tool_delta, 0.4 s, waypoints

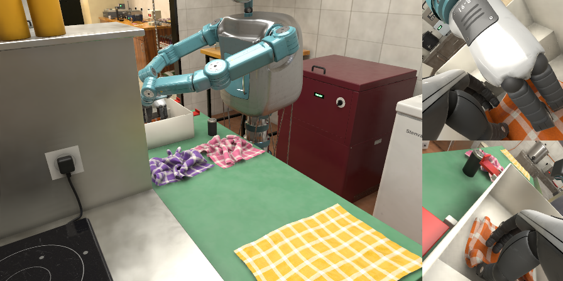R -247 567 1406, 0 100 0, 44 0 -90, 30, tips 15 24 124, 21 70 125, 4 69 125. L -314 567 1366, 0 100 1, 65 1 -76, 31, tips 15 -24 124, 21 -70 125, 4 -72 126. Base. Camera 601, -1 44 90, 100 3 0

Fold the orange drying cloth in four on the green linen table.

R500502464500501501501t500500501i499500500m500500500 L500502464499499500492t501494499i500505499m500503499 B500500500
